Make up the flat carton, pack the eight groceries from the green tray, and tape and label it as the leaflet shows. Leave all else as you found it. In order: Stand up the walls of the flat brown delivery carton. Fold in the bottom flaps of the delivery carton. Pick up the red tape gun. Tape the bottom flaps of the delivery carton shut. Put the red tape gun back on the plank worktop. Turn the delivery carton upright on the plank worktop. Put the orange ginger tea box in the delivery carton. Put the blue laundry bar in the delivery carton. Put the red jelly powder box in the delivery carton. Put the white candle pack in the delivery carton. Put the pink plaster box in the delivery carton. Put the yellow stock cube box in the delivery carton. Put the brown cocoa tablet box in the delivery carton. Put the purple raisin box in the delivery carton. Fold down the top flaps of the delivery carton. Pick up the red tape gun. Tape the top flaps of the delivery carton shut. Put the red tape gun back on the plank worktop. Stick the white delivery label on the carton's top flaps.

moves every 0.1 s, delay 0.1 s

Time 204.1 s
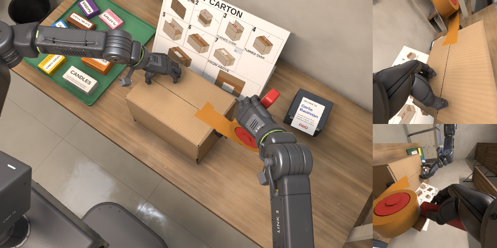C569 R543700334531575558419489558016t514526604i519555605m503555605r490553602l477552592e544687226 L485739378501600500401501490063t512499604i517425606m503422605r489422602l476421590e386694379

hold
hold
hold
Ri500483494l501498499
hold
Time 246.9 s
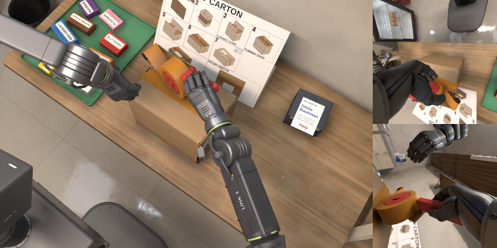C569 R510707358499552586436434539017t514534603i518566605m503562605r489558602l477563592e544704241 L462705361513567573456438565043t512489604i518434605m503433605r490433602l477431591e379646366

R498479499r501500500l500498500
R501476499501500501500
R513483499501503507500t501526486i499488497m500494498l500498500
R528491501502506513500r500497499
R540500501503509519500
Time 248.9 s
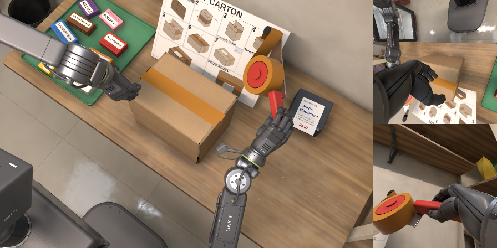C569 R562724344539528588553415503017t512531604i518561605m503560605r490558602l477560592e514751235 L462706362513567573456438565043t512489604i518434605m503433605r490433602l477431591e379646366

R525542456508528526500e463521501
R525545453507527527500i499491498
R525548450505526527500
R525549448504524527500t505528486
R525550446504522527500e483507492
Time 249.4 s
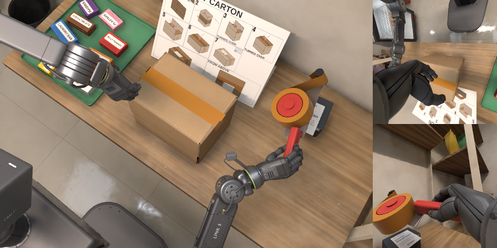C569 R573742325557539573576440473017t511531604i517561605m503560605r489559602l477560592e501759234 L462706362513567573456438565043t512489604i518434605m503433605r490433602l477431591e379646366

R524550445504520527500l499500500e488504489
R524548443504519526500i500490498e493502487
R523546441504517526500
R522544439505517526500
R519543441506516525500
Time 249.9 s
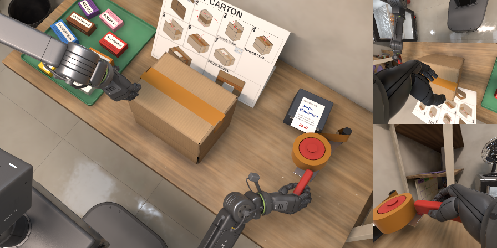C569 R583763303556558559582471450017t512532604i517562605m503561605r489559602l476560592e496761229 L462706362513567573456438565043t512489604i518434605m503433605r490433602l477431591e379646366

R512547456505512518500e494500490
R506548475e492502497
R501540490t505526486i500488497m501493498l501501500e492503501
R499526497
R498515499
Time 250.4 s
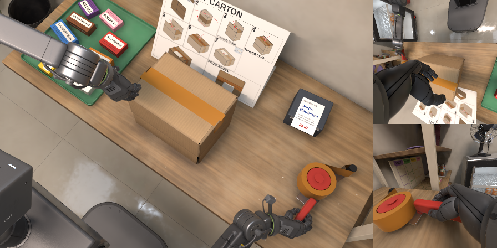C569 R588782289551565556579490439016t512532604i518562605m504561605r490560602l476561592e493761225 L462705361513567573456438565043t512489604i518434605m503433605r490433602l477431591e379646366

R499511500t504520491i499492499m500495499r500496499
Rt501507498i500497500m500498500r500499500
Rt499499500i500501500m499500500r500501500l499500500
R499501500t499499500i500501500m500501500l500501500
Rt499498500i500502500m500502500r500502500l500502500
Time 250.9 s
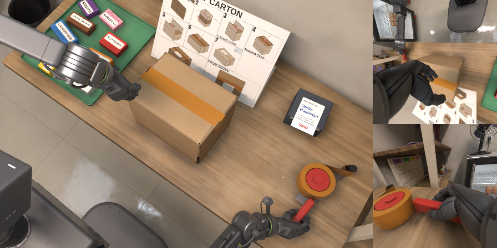C569 R587785289552565556579490439019t513531605i518564605m504562605r490561602l476561592e492762226 L462706361513567573456438565043t512489604i518434605m503433605r490433602l477431591e379646366

Rt499498500i500502500m500503500r500503500l500503500
Rt499493500i500505500m500506500r500506500l500506500
Rt499483500i500508500m500508500r500509500l501507500
Rt500484500i500506500m500506500r500506500
Ri500502500m500502500r500501500l501502500
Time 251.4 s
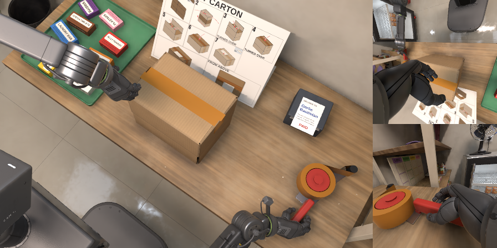C569 R587786289551565556579490439037t512520605i518570605m504569605r490568602l476568592e492762226 L462706361513567573456438565043t512489604i518434605m503433605r490433602l477431591e379646366

Ri500498500m500498500r500498500
Ri500496500m500496500
R500497499i500496500
R500485499
R500470499
